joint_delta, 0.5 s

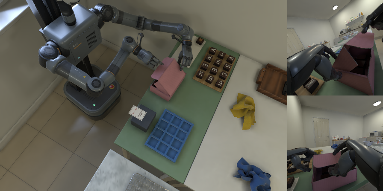R joints 77 10 -84 100 -4 -102 141, 529 209 152, 69 42 -58, 71 -51 48, 28, tips 17 15 124, 26 77 125, 6 43 75, -13 40 67. L joints 27 47 6 86 99 -72 -32, 641 309 98, 16 -55 -82, -68 54 -49, 29, tips 17 -15 124, 26 -78 125, 6 -44 75, -13 -41 67. Torso joints 476. Base. Camera 847 -447 1197, -22 36 -91, 79 61 5

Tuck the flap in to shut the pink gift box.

R493437468441474450552499t500500501i500500500m500500500r500500500 L499499500500499501501497t500500500i500506499m500500500r500500499 B500500500
